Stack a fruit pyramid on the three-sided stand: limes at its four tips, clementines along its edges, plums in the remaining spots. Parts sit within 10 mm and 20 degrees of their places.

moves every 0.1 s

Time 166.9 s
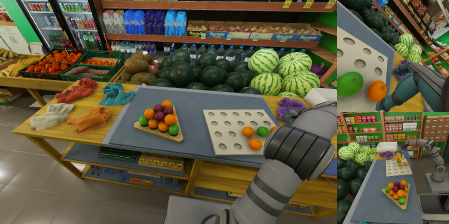C543 R638618354502600505543495590073t513496604i518582606m503582605e563560286

hold
hold
R501519502t500505500i500496500m501495500
R501536503
R501544503t500505500i500496500m500495500
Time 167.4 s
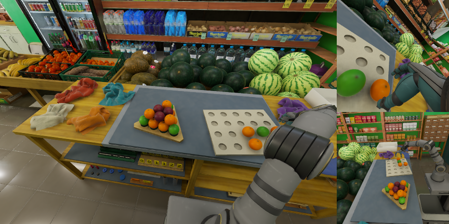C543 R638624355502600505543495590065t513501605i518578606m504578605e564560286

R501538502t500505500i500496500m500495500
R501525501t500505500i500496500m500495500
Rt500505500i500496500m500495500
Rt500505500i500496500m500495500
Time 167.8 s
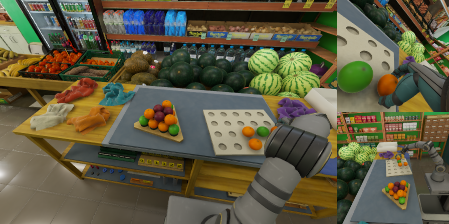C543 R638632355502600505543495590055t513506604i518573606m504572605e566562288

Rt500501500i500496500m500495500
Rt500499500i500496500m500495500
Ri500496500m500499500
Rt500504500i500499500
Rt500509500i500498500m500499500
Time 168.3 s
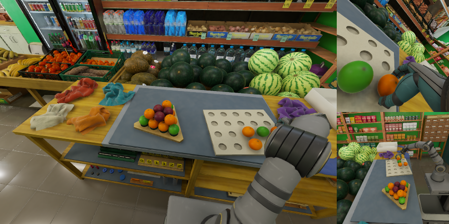C543 R638632355502600505543495590052t513505604i518570606m504570605e566562288

R500499500t500513499i500495499m500497499
R500492500m500496499
R498483501t501512499i500493499m500494499
R491469501500499500500
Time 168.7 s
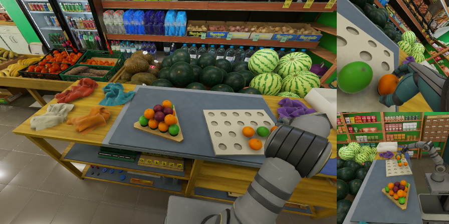C543 R638631355502600504543495590049t513508604i518570605m503569605e565562288

R481458502500498500500
R466453504500496500500i499493500
R450454506500494500500
R438458508500492500500
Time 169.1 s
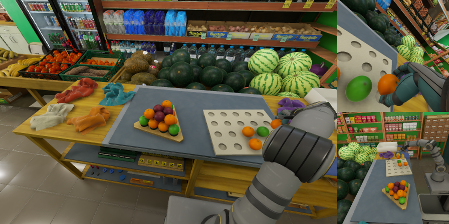C543 R630618356503600505540495591048t513508604i518570605m503569605e559557283

R430463509500491501500
R426468509500490501500
R424472509500489501500
R423475509500489500500
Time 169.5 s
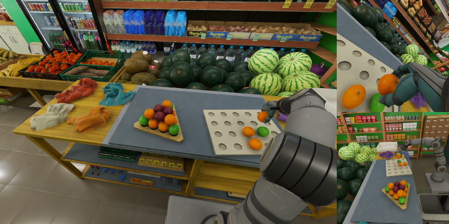C543 R612609359502600505533495594048t513508604i517570605m503569605e551551273

R422478510500488500500
R422480510499487500500
R422481510499487501500
R421482510499487501500
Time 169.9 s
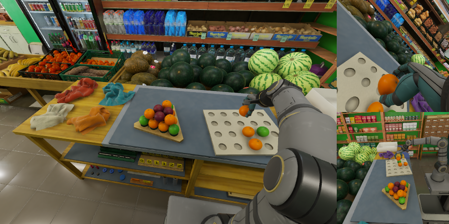C543 R588602362502600505521495598048t513508604i517570605m503569605e546549264

R421484510500487501500
R421485510500487500500
R421486510500486500500
R420488510500486500500
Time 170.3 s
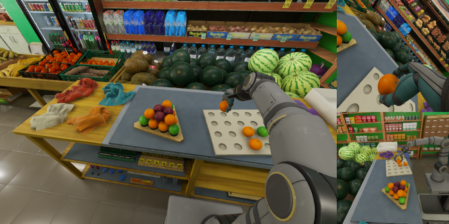C543 R562597365501600505506495600048t513508604i517570605m503569605e545548260

R420489510500486501500
R419491510500487501500
R420492510500487501500
R419494510500488500500t499511499
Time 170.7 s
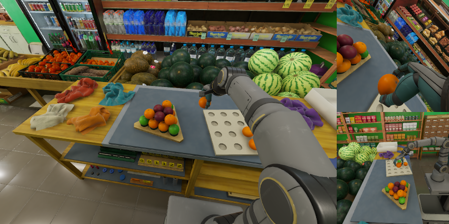C543 R538594368500600505492495600048t513508604i517570605m503569605e543549261

R420495510500488500500
R419498510500488500500
R420500510500488501500
R420503510500489501500
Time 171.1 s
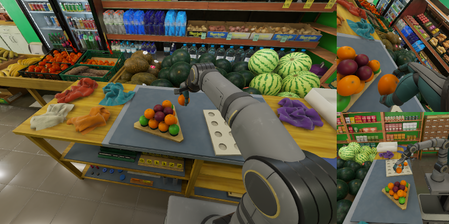C543 R513593371500600504480496598048t512508604i517570605m503569605e539549267

R421507510501490501500
R427513509501491501500e476511526
R435519508501493501500e476511523
R451525506500495500500
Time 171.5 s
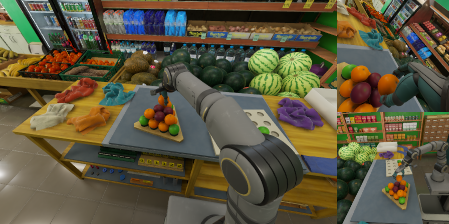C543 R491596373499600505470495595048t512508604i517570605m503569605e533552275

R466529504500496500500
R482527502
R492523501
hold
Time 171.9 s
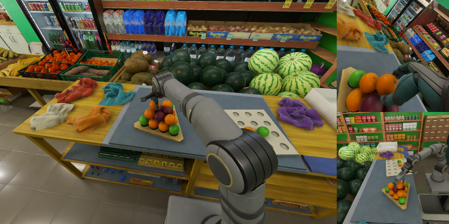C544 R484602373499600505467495594048t512508604i517570605m503568605e531553277

R500508500
Rt502511499
hold
hold
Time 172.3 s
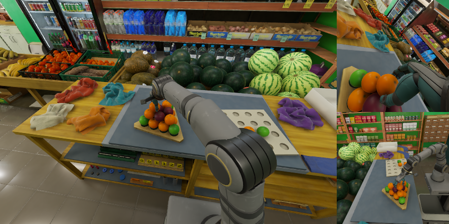C543 R482606374498600505467495594048t512508604i517570605m503568605e529554279

R502501501t501508500i500495500m500497500
R503502501t500503500i500498500m500499500
R504502501t500499500i500501500m500501500
Rt500499500m500501500
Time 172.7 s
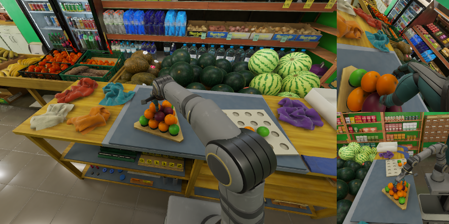C543 R482607375498600505467495594050t512507604i518571605m503569605e529554279

Rt500499500i500502500m500502500
R501499500t500498500i500502500m500503500
R501494500t500495500i500506500m500507500
R503487499t500490500i500510500m500511500
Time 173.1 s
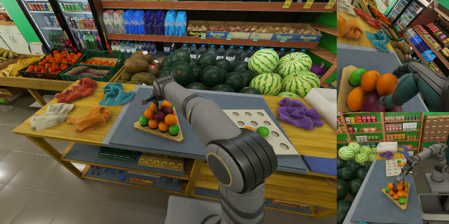C543 R483607375498600505467495594054t512505604i518573605m503571605e530554279

R514481495500502500500m500510500
R528478491500504500500t500495500
R546481485500508500500
R561485480500512500500
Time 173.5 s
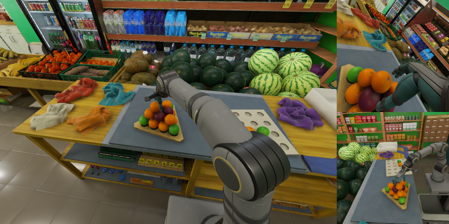C544 R490600371499600505470495595073t512496604i518582605m503582605e534551273

R570492476500516500500
R574496474500519500500
R577500474500521500500
R577502474500522500500
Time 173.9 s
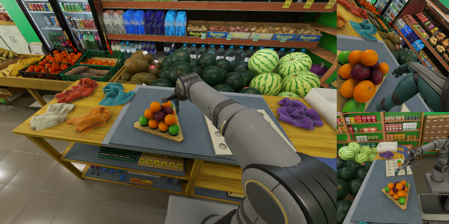C543 R509599365499600506487494599074t512496604i518582605m503582605e540549263

R577504475499523500500
R576506475499524500500
R576507475499524500500
R576508475500525499500
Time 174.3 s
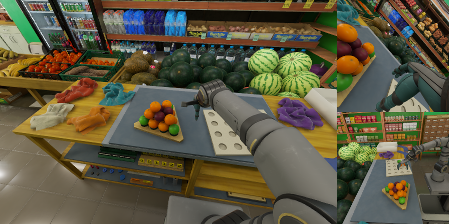C543 R532601358500600505511495599074t512496604i518582605m503582605e545548252

R576509475500525499500
R576510475500525499500
R576511475499525500500
R576512475499524500500
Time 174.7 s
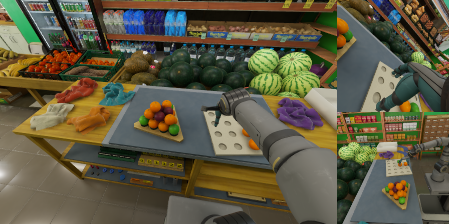C543 R555603351502600505536494593074t512496604i518582605m503582605e546549245

R575513475499524500500
R575515475500522499500
R574517475500521499500
R573519476500520499500
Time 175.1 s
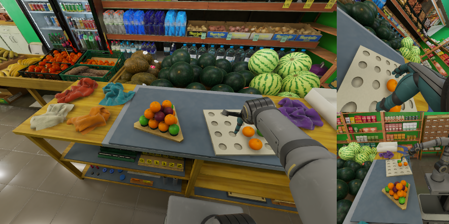C543 R575607344502600505555495583074t512496604i518582605m503582605e546549243

R568522478500517500500
R560523481500514500500
R545523486500510500500
R531520491
